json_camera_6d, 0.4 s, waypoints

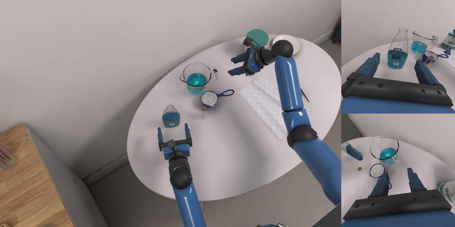R 254 -189 1429, -64 16 75, 26 -88 41, 50. L 10 63 1383, -12 -73 67, 99 -15 1, 94. Camera 2114, -6 -44 -89
{"right": {"position": [0.254, -0.189, 1.429], "rotation": [-0.724, -0.457, -0.517, 0.263, -0.875, 0.405], "gripper": 0.050}, "left": {"position": [0.010, 0.063, 1.383], "rotation": [-0.092, -0.662, -0.743, 0.988, -0.151, 0.012], "gripper": 0.094}}

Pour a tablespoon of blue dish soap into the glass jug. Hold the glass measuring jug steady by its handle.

{"right": {"position": [0.264, -0.198, 1.405], "rotation": [-0.725, -0.457, -0.516, 0.261, -0.875, 0.408], "gripper": 0.050}, "left": {"position": [0.011, 0.071, 1.358], "rotation": [-0.092, -0.663, -0.743, 0.989, -0.150, 0.011], "gripper": 0.094}}
